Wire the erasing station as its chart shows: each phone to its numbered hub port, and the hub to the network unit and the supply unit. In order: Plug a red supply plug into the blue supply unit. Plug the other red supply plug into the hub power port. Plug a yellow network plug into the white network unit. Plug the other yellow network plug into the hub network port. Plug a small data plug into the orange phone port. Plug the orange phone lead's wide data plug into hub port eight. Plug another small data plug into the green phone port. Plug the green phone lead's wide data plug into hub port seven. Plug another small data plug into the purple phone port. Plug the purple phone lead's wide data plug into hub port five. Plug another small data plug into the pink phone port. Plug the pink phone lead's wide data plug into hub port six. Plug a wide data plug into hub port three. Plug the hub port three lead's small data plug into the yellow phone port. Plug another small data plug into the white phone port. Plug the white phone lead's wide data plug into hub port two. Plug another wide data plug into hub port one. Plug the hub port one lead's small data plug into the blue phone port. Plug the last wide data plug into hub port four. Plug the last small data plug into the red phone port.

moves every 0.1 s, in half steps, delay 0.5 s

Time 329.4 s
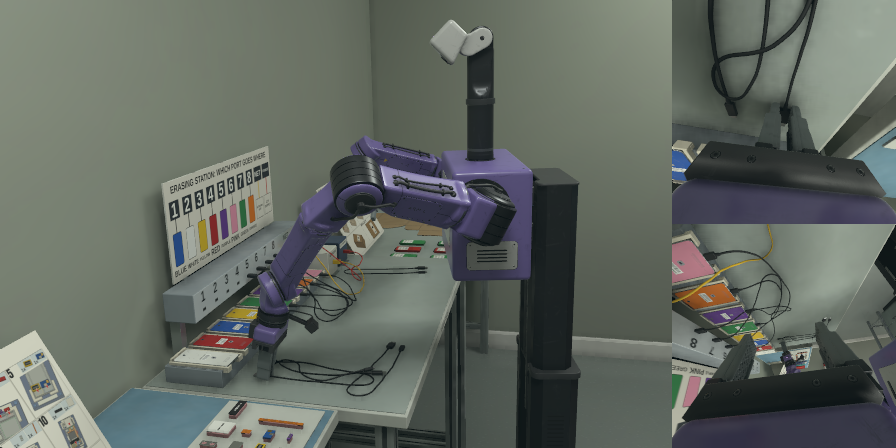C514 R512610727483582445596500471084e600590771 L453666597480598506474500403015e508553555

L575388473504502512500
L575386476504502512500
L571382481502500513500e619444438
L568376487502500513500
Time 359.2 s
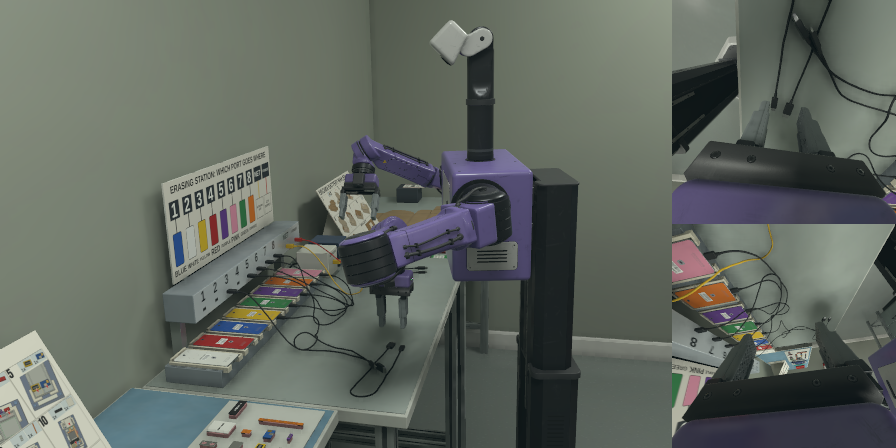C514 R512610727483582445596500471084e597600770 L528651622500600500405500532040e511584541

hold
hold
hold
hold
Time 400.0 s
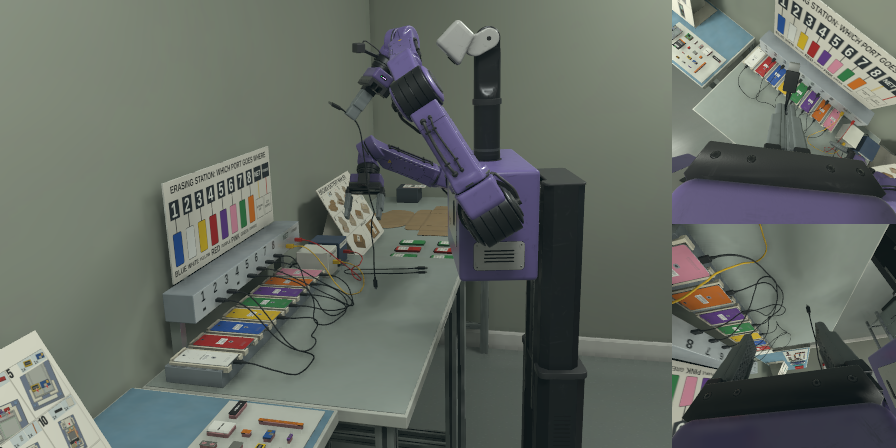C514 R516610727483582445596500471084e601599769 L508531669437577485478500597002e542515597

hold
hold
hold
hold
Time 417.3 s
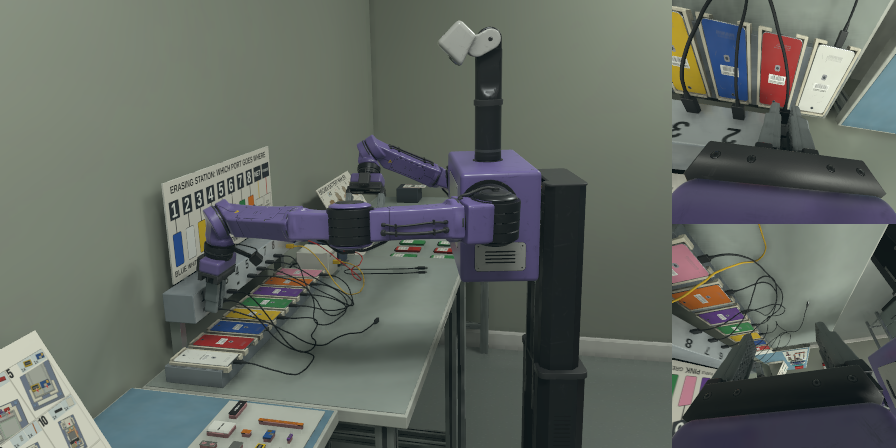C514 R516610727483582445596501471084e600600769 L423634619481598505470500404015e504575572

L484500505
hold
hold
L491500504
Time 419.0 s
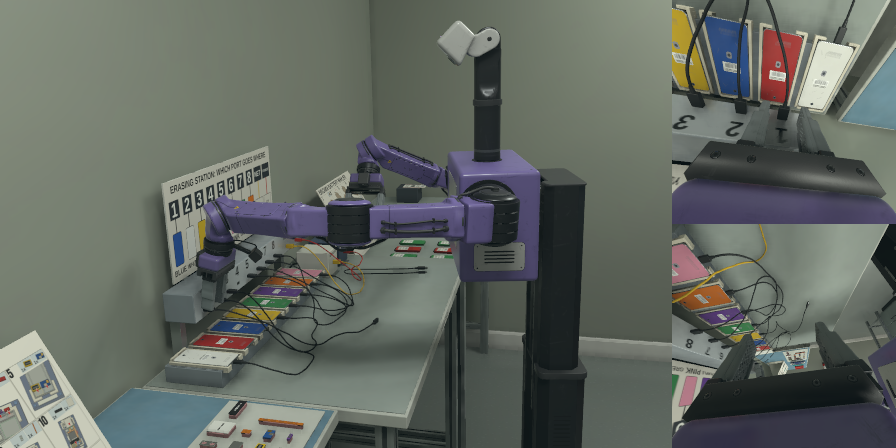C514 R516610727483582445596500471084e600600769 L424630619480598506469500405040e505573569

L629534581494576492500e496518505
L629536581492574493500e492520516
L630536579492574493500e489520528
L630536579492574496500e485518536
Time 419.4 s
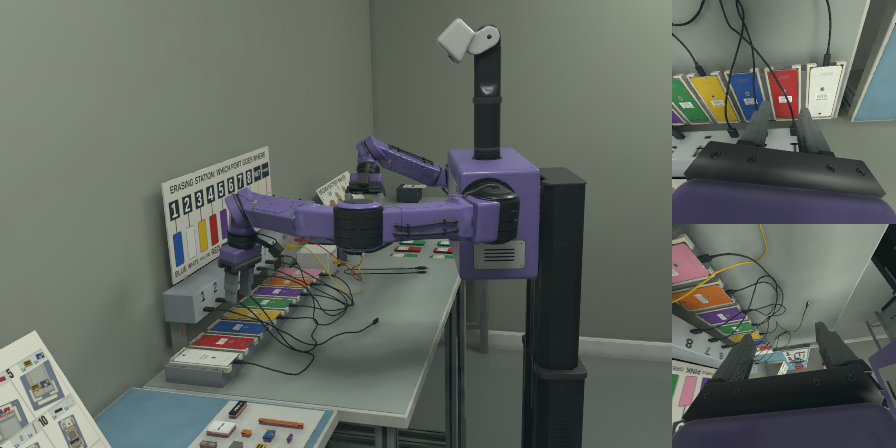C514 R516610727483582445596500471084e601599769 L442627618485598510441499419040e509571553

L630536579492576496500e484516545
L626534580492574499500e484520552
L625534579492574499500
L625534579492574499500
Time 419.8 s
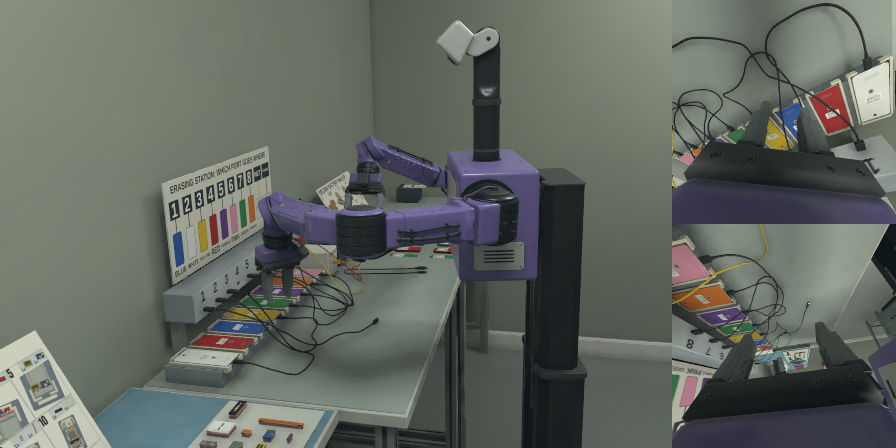C514 R516610727483582445596500471084e600600769 L463633630493599511413499452040e509574551

L626534577493574500500e486524581
L624536577493574500500e489524588
L614542572494568502500e495532589
R500500500 L598546564494558502500e500536583
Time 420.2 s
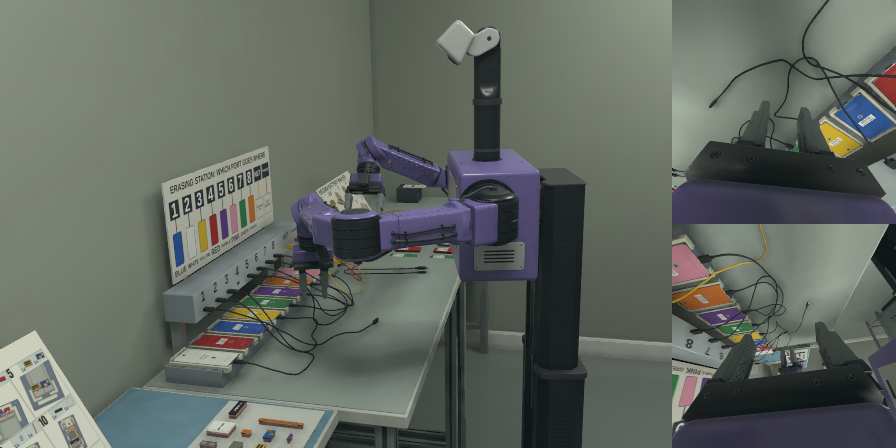C514 R516610727483582445596500471084e600600769 L484638643499600508400499492040e507577558

L567550542497540502500e503536558
L536546521e505534529
L512534506e503522508
hold
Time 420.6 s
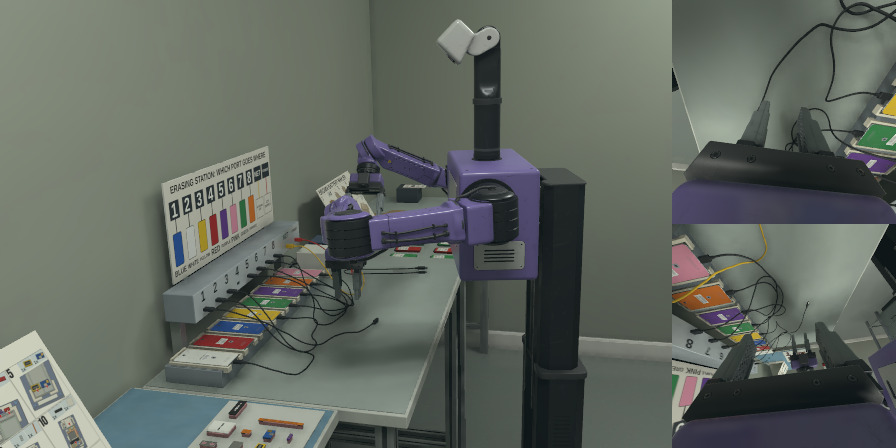C514 R516610727483582445596500471084e600600769 L505644656501600503406500534040e504581571

hold
hold
hold
L512516503500492500506
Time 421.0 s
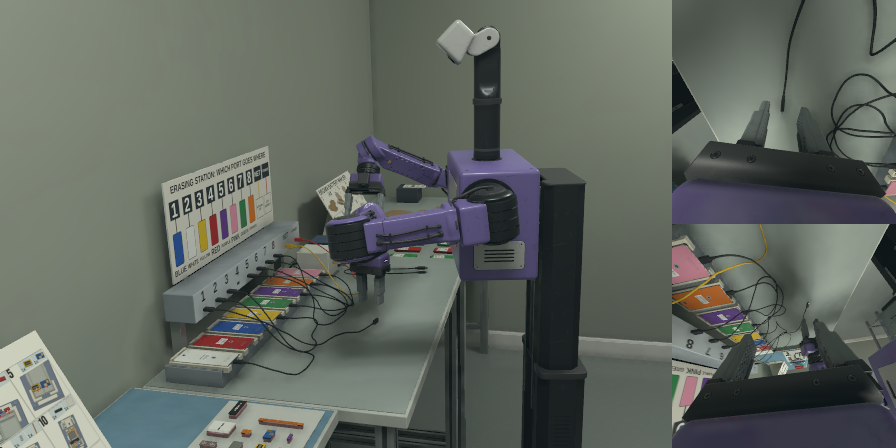C514 R516610727483582445596500471084e600600769 L518652664500600500419500558040e505586582

L522532506500486500500
L530548507499482498500
L529552508500484500500e506530515
L524548505
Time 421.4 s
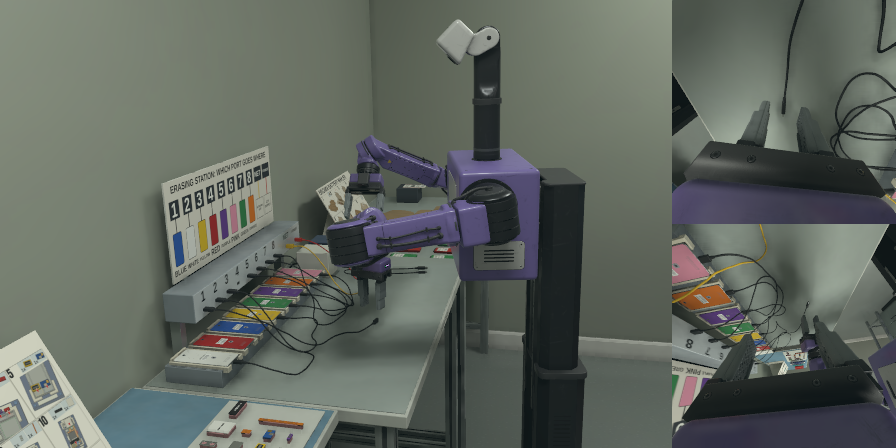C514 R516610727483582445596500471084e600600769 L518654664500600500419500559040e505588582

L516536501502494499500
L514522495
L514508492
L514496492
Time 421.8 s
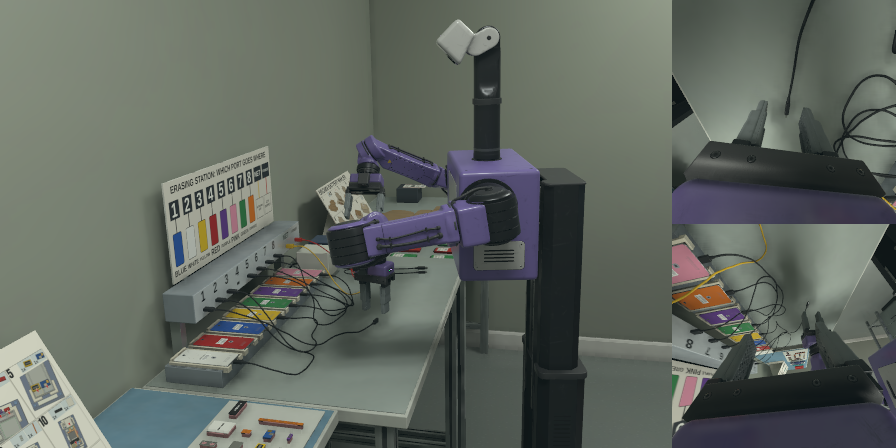C514 R516610727483582445596500471084e600600769 L521659665500600500416500554046e505589584

L510486493500500500494
L499470496
L487454500e494474492
L473444501e494472492
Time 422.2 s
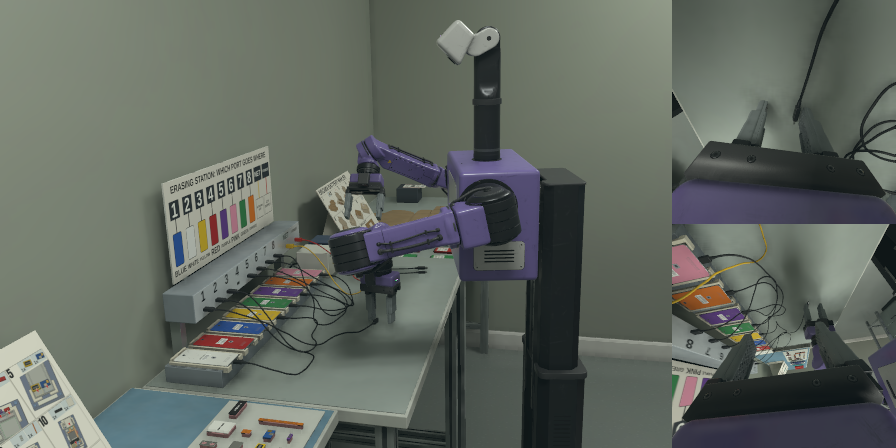C514 R516610727483582445596500471084e600600769 L524665666501600500413501549046e506593585

L468446501e494472489
L473462501e496480495
L486480501
hold
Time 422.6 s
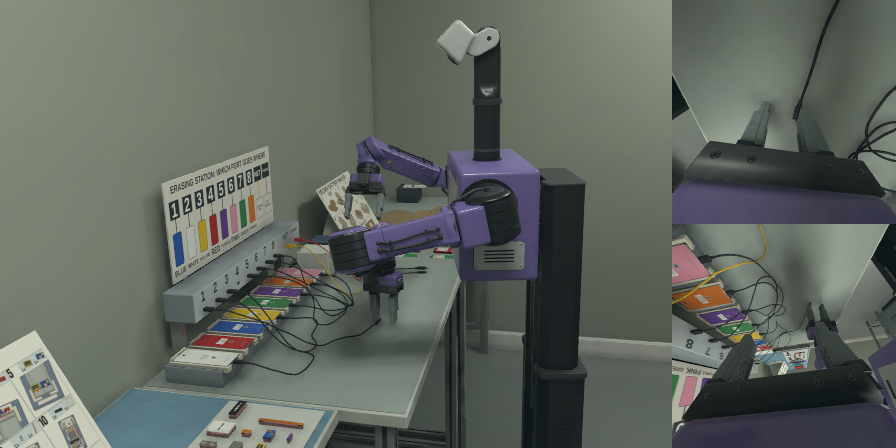C514 R516610727483582445596500471084e600600769 L526664665501600500413500549040e506592585

hold
hold
L486502481495506496482
L469502463488514491500
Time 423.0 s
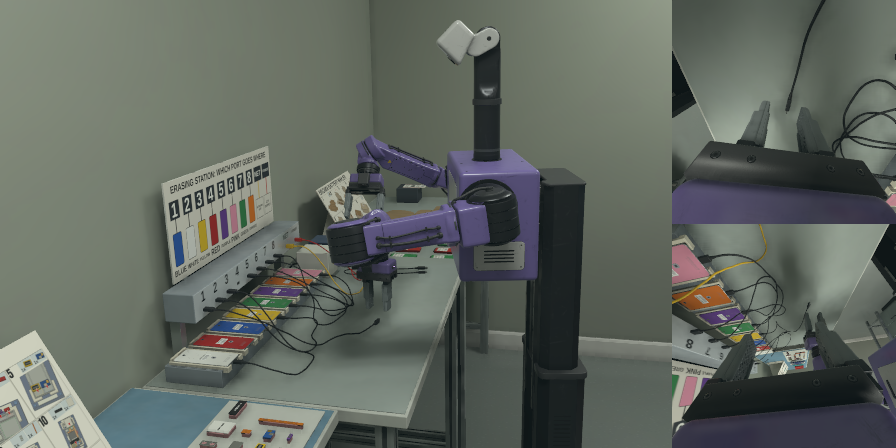C514 R516610727483582445596500471084e600600769 L521655665501600500413500549040e505587583

L451504442485520486500e499498466
L441504432484524482500e500502457
L436504425484526482500e501506459
L435504424484526482500e502506463
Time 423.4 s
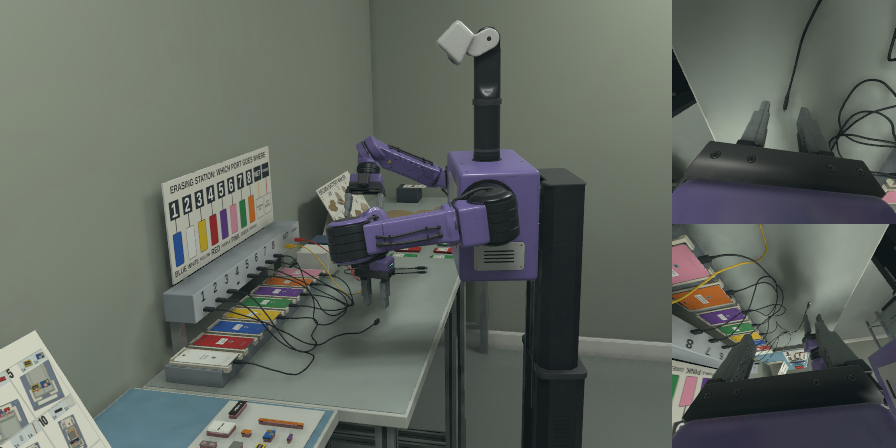C514 R516610727483582445596500471084e600600769 L521654665501600500413501549040e505587583

L435504424484526482500
L436504425486524481500
L442504431484522479500
L450504437486520481500
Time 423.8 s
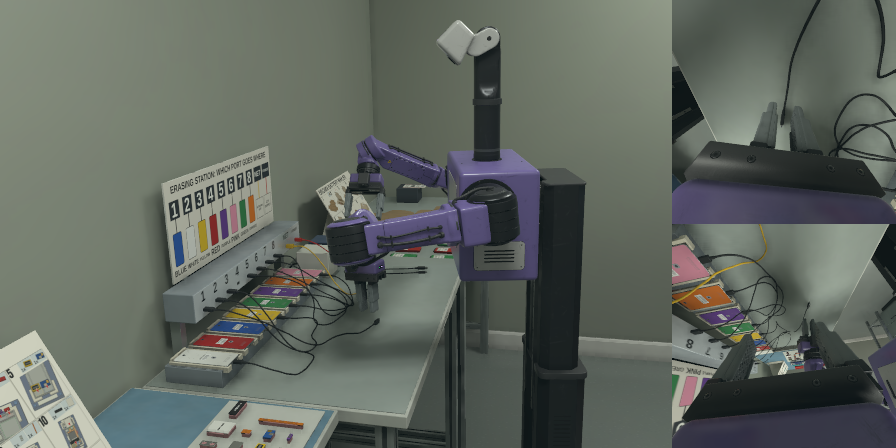C514 R516610727483582445596500471084e600600769 L514655657507600493418510557022e505586579

L471516455489514486500
L489528473e504520495
L505538484e505530494
L509540488
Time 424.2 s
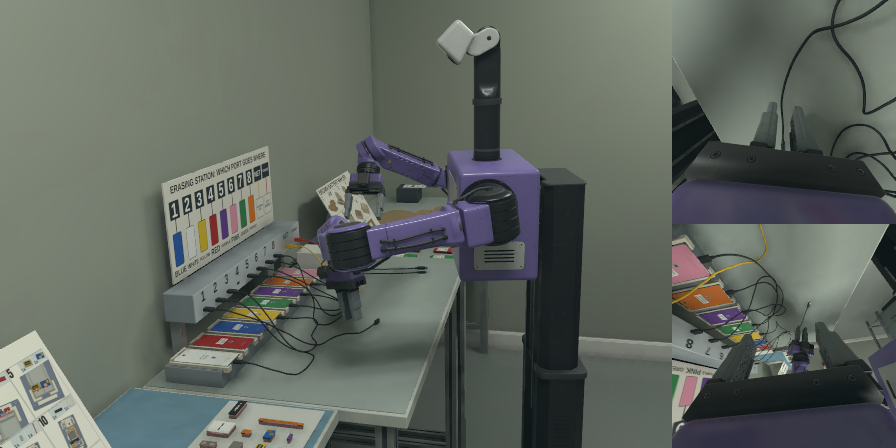C514 R516610727483582445596500471084e600600769 L505655646514598484428522566022e505587573

L509534488
L507528492
L505520494
hold
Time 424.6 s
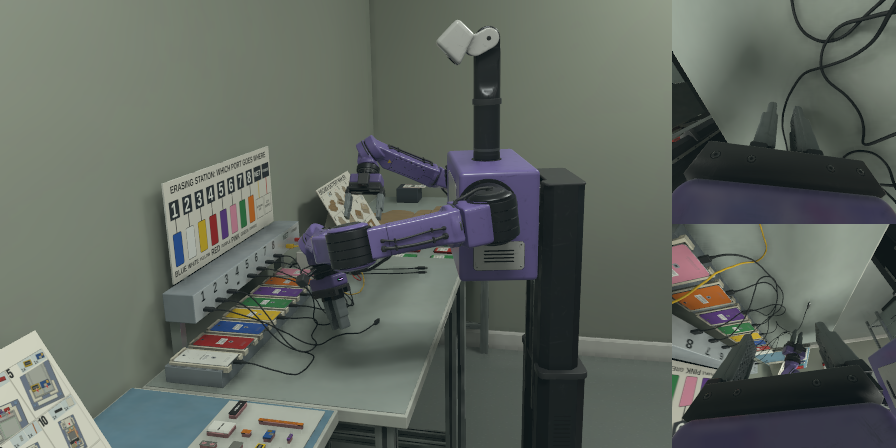C514 R516610727483582445596500471084e600600769 L497658636523594475438534571022e505587571

hold
L500502500
hold
L500500500500500500478
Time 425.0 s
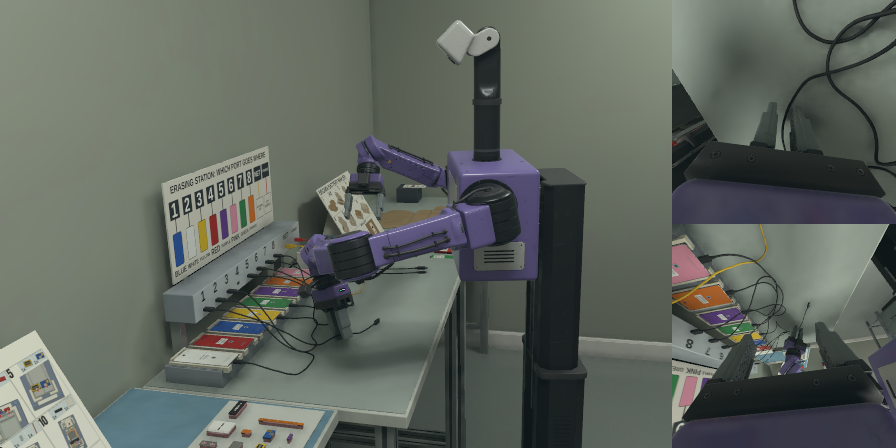C514 R516610727483582445596500471084e600600769 L498664634523594474438534571022e506591570

L500500500
hold
hold
hold
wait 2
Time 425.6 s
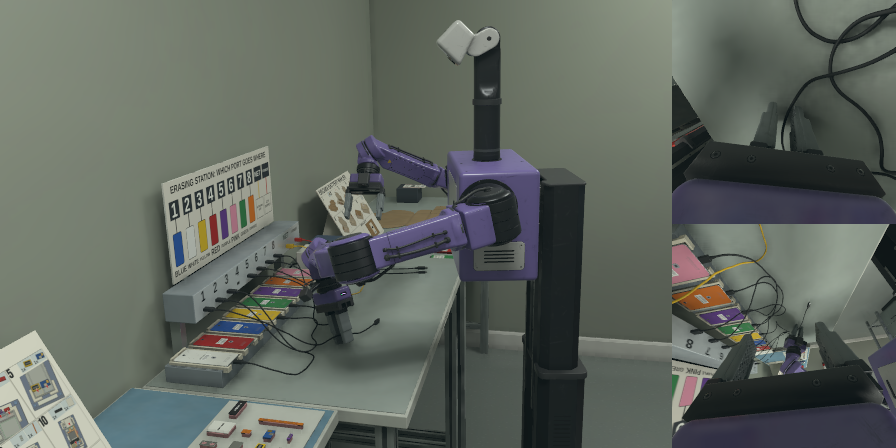C514 R516610727483582445596500471084e600600769 L499665634523594474438534571022e506592570

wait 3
L499498498513504510500
L497498500526508521500
L497498500535510529500e522520423
L497498500537510529500
L497496500539510531500
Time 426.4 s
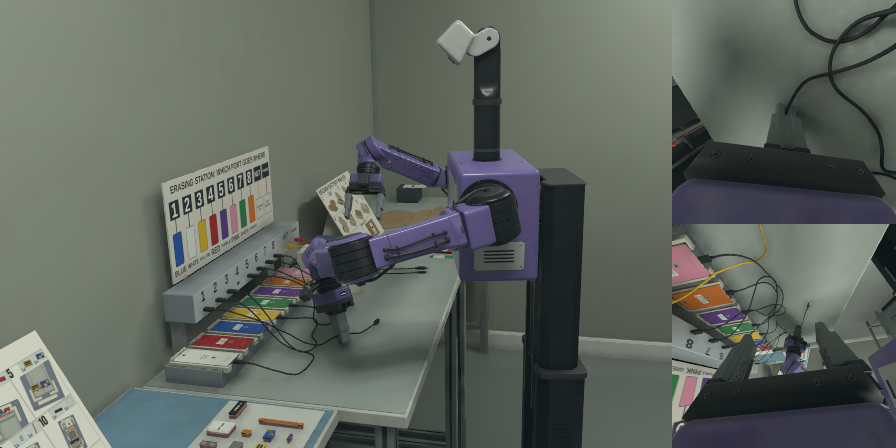C514 R516610727483582445596500471084e600600769 L499665634522594474438534571002e506592570

L496496501540510530500
L494496502540510530500
L496496501541510527500e550528420
L496496501541510527500
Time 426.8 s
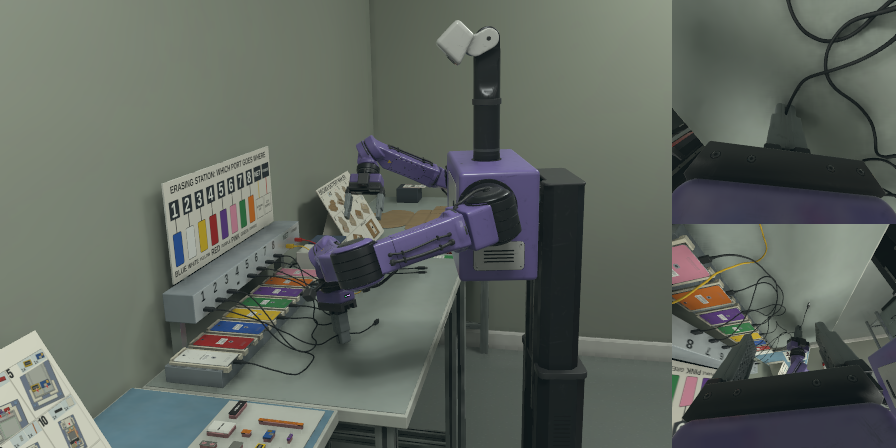C514 R516610727483582445596500471084e600600769 L498665634511598486439518577002e508593563

L497494500541512527500
L496494501543512527500
L497494502543510527500
L497494502544510525500
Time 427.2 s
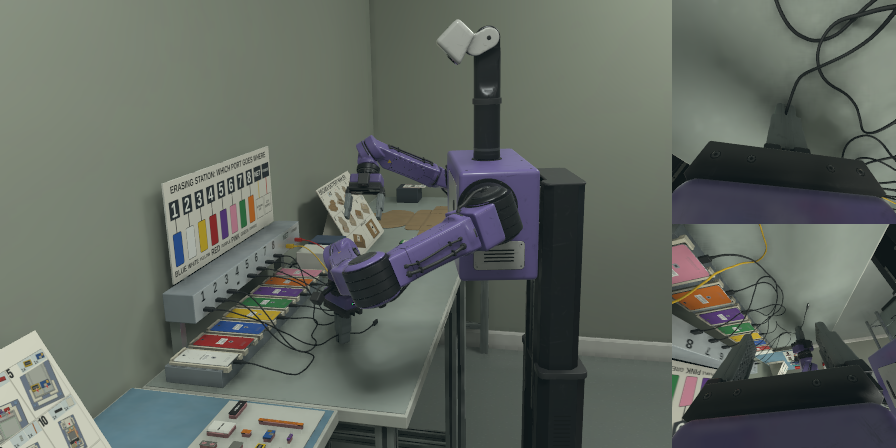C514 R516610727483582445596500471084e600600769 L498665634494599508442490581002e513597549

L498494501544510525500
L498494501544510525500
L498496501544510525500e565508451
L500496500545510523500
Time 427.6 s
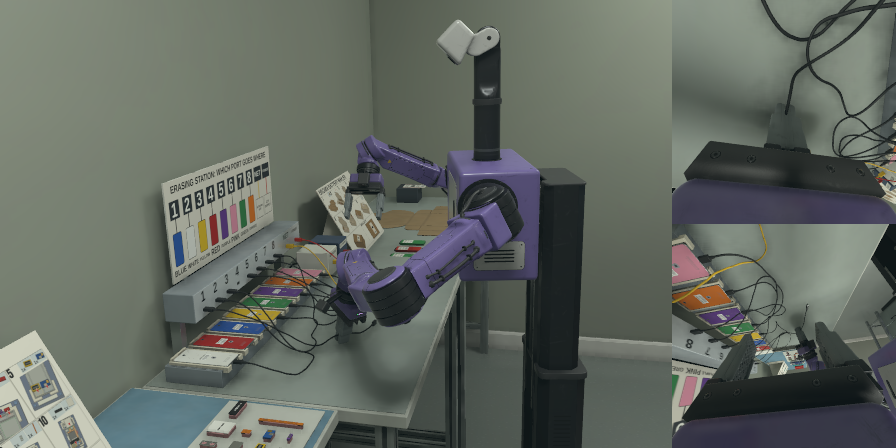C514 R516610727483582445596500471084e600600769 L497664634480593532451463579002e522601537

L500496500543510520500
L500498500531508514500
hold
hold
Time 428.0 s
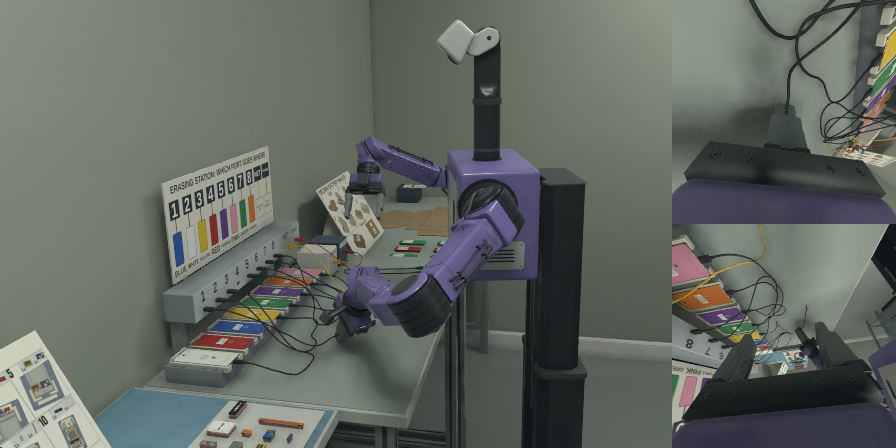C514 R516610727483582445596500471084e600600769 L496663635471579554463438569002e533602527

hold
hold
hold
L500488500503500500500
